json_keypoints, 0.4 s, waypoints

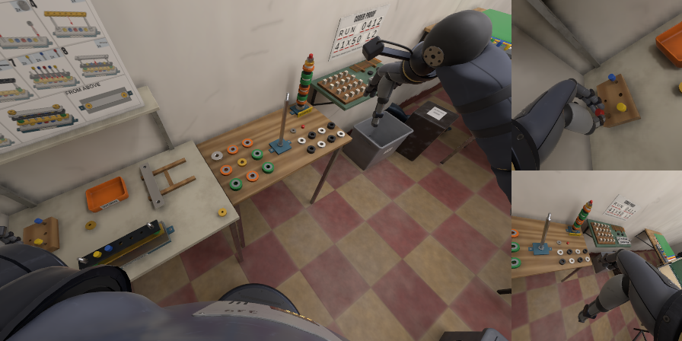R 600 -197 1188, 0 0 -100, 100 0 0, 96, tips 15 -12 123, 21 106 124, 4 106 125, -13 107 122, -28 104 102. L 155 755 879, 0 0 -100, -61 -79 -1, 8, tips 15 -35 124, 24 -58 126, 6 -59 125, -10 -40 62, -21 -39 56. Base. Camera 121 14 1521, 57 10 -82, 18 -98 0
{"right": {"points": [599.7, -196.7, 1308.1, 541.6, -196.8, 1188.1, 657.6, -196.8, 1188.0], "thumb": [15.0, -12.0, 123.1], "index": [21.1, 105.7, 124.2], "middle": [4.0, 106.3, 125.3], "ring": [-12.5, 106.7, 121.6], "little": [-28.1, 104.4, 102.2]}, "left": {"points": [154.4, 754.7, 998.7, 146.0, 744.1, 878.6, 163.3, 766.5, 878.8], "thumb": [15.4, -35.2, 123.8], "index": [23.7, -57.8, 125.8], "middle": [6.3, -59.2, 125.3], "ring": [-9.7, -39.8, 62.3], "little": [-20.7, -39.0, 56.2]}, "base": [0.0, 0.0, 0.000]}

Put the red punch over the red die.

{"right": {"points": [599.7, -197.1, 1308.0, 541.6, -197.2, 1188.1, 657.6, -197.1, 1188.0]}, "left": {"points": [155.6, 714.2, 1026.0, 149.6, 706.2, 906.0, 162.6, 721.4, 906.0], "thumb": [16.0, -43.0, 121.6], "index": [22.6, -53.0, 124.5], "middle": [6.2, -55.0, 123.9], "ring": [-9.6, -40.8, 57.4], "little": [-20.6, -39.8, 52.4]}, "base": [-0.1, 0.1, 0.000]}
